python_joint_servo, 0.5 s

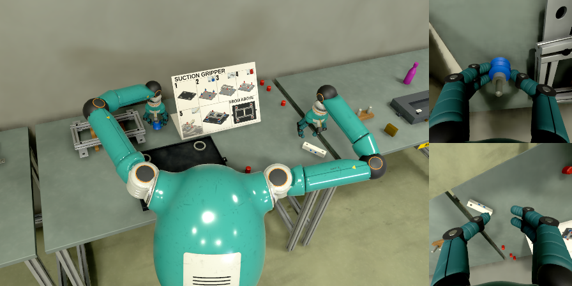R joints 137 118 -84 118 110 -101 -59, 379 -419 201, 14 1 -99, 0 100 1, 35, tips 0 -27 146, 12 25 146, -12 26 147. L joints 127 69 -103 92 -79 68 141, 597 238 42, 17 0 -99, -7 100 -1, 31, tips 0 24 146, 12 -24 147, -12 -24 147. Torso joints 389. Base. Camera -697 72 1242, 69 -6 -72, -3 -100 6
right.servo_j([2.387, 2.062, -1.471, 2.059, 1.928, -1.764, -1.027])
right.gripper.move(0.035)
right.move_thumb(0.000, -0.027, 0.146)
right.move_index(0.012, 0.025, 0.146)
right.move_middle(-0.012, 0.026, 0.147)
left.servo_j([2.216, 1.209, -1.802, 1.611, -1.380, 1.191, 2.460])
left.gripper.move(0.031)
left.move_thumb(0.000, 0.024, 0.146)
left.move_index(0.012, -0.024, 0.147)
left.move_middle(-0.012, -0.024, 0.147)
torso.move(0.389)
base.move(0.000, 0.000, 0.000)

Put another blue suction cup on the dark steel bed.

right.servo_j([2.390, 2.062, -1.468, 2.058, 1.929, -1.767, -1.027])
right.move_thumb(0.000, -0.026, 0.146)
right.move_index(0.012, 0.026, 0.146)
left.servo_j([2.373, 1.191, -1.720, 1.720, -1.296, 1.333, 2.460])
left.gripper.move(0.016)
left.move_thumb(0.000, 0.013, 0.143)
left.move_index(0.012, -0.015, 0.145)
left.move_middle(-0.012, -0.015, 0.145)
torso.move(0.388)
